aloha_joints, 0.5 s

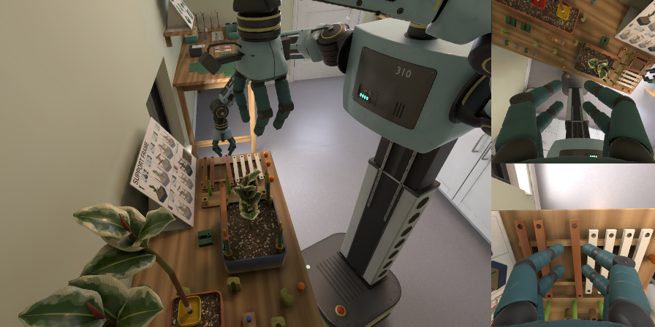R joints 61 75 -108 73 -82 44 15, 362 -543 83, 0 0 -100, -94 35 0, 25, tips 18 -21 131, 19 21 131, -19 21 131, -19 -21 131. L joints 132 11 -109 66 -49 99 -38, 484 39 595, 0 0 -100, 0 -100 0, 30, tips 19 23 131, 19 -23 131, -19 -23 131, -19 23 131. Torso joints 826. Base. Camera 676 389 834, -31 -69 -65, -89 45 -6
[2.301, 0.188, -1.894, 1.153, -0.857, 1.729, -0.668, 0.27, 0.019, 0.023, 0.131, 0.019, -0.023, 0.131, -0.019, -0.023, 0.131, -0.019, 0.023, 0.131, 1.069, 1.317, -1.890, 1.266, -1.424, 0.759, 0.264, 0.23, 0.018, -0.021, 0.131, 0.019, 0.021, 0.131, -0.019, 0.021, 0.131, -0.019, -0.021, 0.131, 0.826, 0.000, 0.000, 0.000]

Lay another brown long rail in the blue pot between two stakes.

[2.302, 0.188, -1.894, 1.154, -0.857, 1.729, -0.667, 0.27, 0.019, 0.023, 0.130, 0.019, -0.023, 0.132, -0.019, -0.023, 0.132, -0.019, 0.023, 0.131, 0.924, 1.146, -1.875, 1.026, -1.286, 0.674, 0.081, 0.23, 0.018, -0.020, 0.131, 0.019, 0.020, 0.131, -0.019, 0.020, 0.131, -0.019, -0.020, 0.131, 0.826, 0.000, 0.000, 0.000]
